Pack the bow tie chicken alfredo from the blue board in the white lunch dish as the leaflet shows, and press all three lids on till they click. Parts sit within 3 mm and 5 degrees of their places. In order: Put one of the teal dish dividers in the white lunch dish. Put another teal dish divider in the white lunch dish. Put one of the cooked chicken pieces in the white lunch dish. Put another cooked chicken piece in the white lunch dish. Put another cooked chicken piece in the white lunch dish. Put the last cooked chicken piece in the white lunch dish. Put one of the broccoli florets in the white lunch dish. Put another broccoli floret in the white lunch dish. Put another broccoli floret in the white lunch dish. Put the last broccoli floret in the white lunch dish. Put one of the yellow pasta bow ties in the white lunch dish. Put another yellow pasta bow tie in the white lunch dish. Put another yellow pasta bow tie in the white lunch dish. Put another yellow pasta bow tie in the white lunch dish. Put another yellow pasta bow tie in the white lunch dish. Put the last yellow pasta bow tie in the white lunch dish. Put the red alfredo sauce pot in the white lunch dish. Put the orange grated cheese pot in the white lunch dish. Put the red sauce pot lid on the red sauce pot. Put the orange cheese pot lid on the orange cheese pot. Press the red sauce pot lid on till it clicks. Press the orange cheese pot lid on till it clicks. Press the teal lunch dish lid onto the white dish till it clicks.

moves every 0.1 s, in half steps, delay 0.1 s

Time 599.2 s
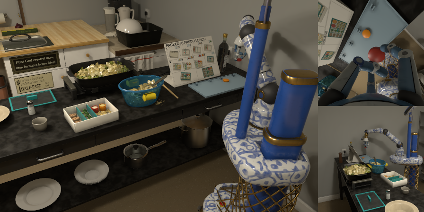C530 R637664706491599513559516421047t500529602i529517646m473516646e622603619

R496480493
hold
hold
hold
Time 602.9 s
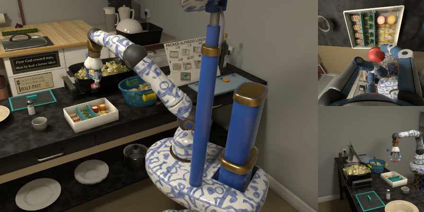C530 R419661582485599500599515500047t500529602i529517646m473516646e481602519

hold
hold
hold
R494524513500502500500
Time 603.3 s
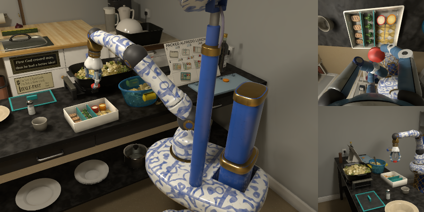C530 R420661582484599500599516500047t500529602i529517646m473516646e481602519

R488550526500506500500
R485568539500508500500
R483574544500510503500
R481576544500512503500
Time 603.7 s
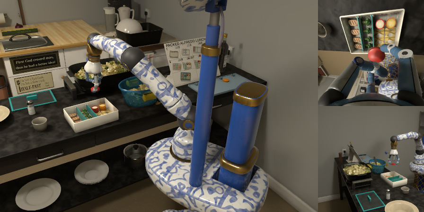C530 R417672589485599500599515496047t500529602i529517646m473516646e476609525

R481578544500512503500
R482576543502512501500
R485570539502510501500
R488554532503506503500
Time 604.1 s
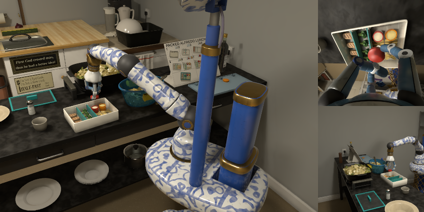C530 R413688598484599501598516488047t500529602i529517646m473516646e471620533

R492538522500504503500
R494516510
R497506503
R500500500502500501500
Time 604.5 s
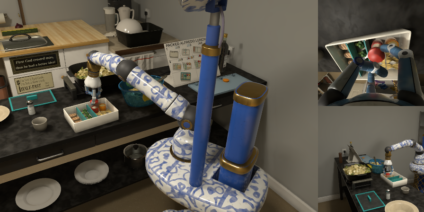C530 R411695602483599502597517485047t500529602i529517646m473516646e471624536

hold
hold
hold
hold
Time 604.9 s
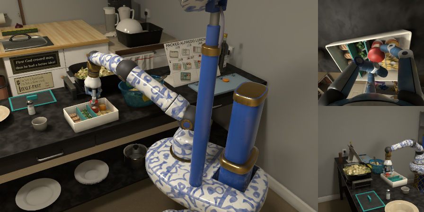C530 R411695602483598502597517485047t500529602i529517646m473516646e471624536

hold
R498498499
hold
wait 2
R503506497509500505500
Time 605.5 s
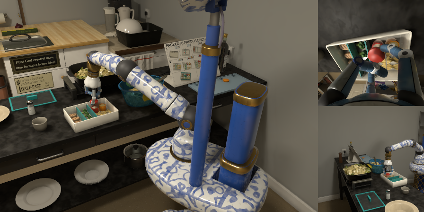C530 R411695601483598502597517485047t500529602i529517646m473516646e471624535

R505512494519500511500
R507512492525500514500
R507514492525500514500
R505518494518500510500
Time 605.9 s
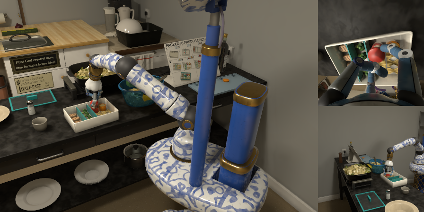C530 R412697601475596515596527488047t500529602i529517646m473516646e472615525

R505518497509500505500
R503518500504500501500
R500516500
R499510502
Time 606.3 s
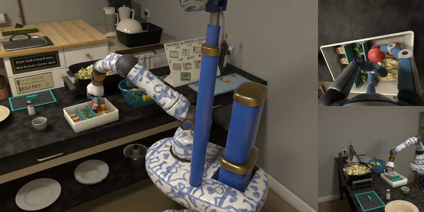C530 R412701601472594521595531490047t500529602i529517646m473516646e471614523

R498502506
R498500506
R497500503498500499500
R499500502497500497500
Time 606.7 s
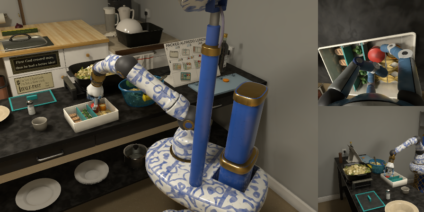C530 R412702601472594521595531490047t500529602i529517646m473516646e471615524

R500500500496500499500
R500502500496500499500
hold
R499500502498500499500
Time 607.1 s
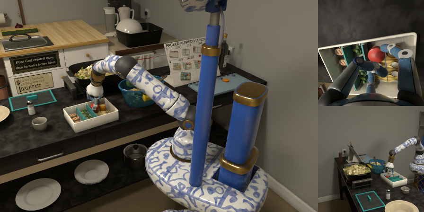C530 R412703601473595518595529489047t500529602i529517646m473516646e471616526

R499500502497500497500
hold
R502500501497500497500
hold
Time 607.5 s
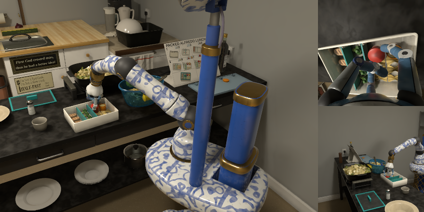C530 R412703601475595517595527489047t500529602i529517646m473516646e470618527

R499500502496500499500
R500502500
R500502500497500497500
R500500500
